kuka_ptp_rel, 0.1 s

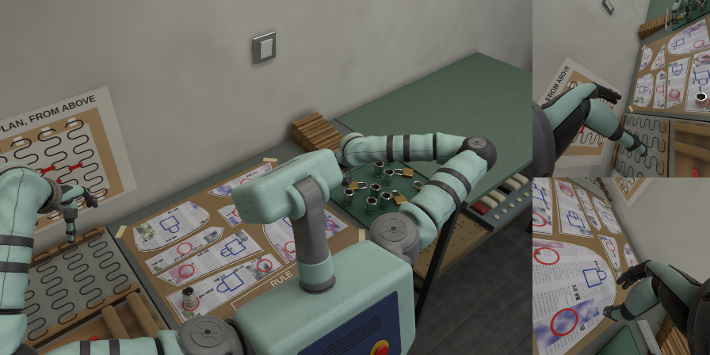R joints 107 109 -92 130 107 -48 24, 468 -288 900, 0 1 -100, 83 56 1, 44, tips 13 11 104, 18 67 105, 3 68 106. L joints 104 102 -45 100 154 -106 29, 465 328 1142, 0 0 -100, -77 64 0, 81, tips 13 10 103, 18 -89 104, 3 -90 105. Torso joints 129. Base. Camera -291 334 1800, 65 -39 -65, -53 -84 -3

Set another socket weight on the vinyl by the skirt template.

R: PTP_REL {A1 -0.97, A2 2.93, A3 -0.50, A4 -2.43, A5 5.47, A6 -0.17, A7 -8.30}
R: GRIP(44.8)
